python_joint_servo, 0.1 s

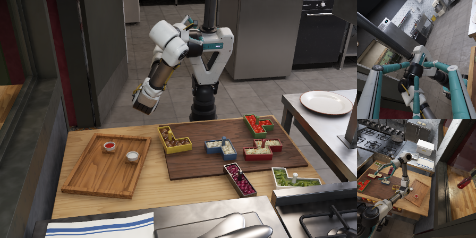R joints 77 24 -19 95 -27 114 -41, 329 -131 1224, -80 54 -27, 29 -5 -96, 45, tips 0 -29 200, 25 15 200, -25 15 200. Torso joints 212. Base. Camera 1754 -419 1683, -85 13 -51, 15 99 0
arm.servo_j([1.338, 0.418, -0.335, 1.652, -0.466, 1.982, -0.722])
arm.gripper.move(0.045)
arm.move_thumb(0.000, -0.029, 0.200)
arm.move_index(0.025, 0.015, 0.200)
arm.move_middle(-0.025, 0.015, 0.200)
torso.move(0.212)
base.move(0.000, 0.000, 0.000)

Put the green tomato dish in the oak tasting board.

arm.servo_j([1.453, 0.560, -0.681, 1.649, -0.669, 1.909, -0.699])
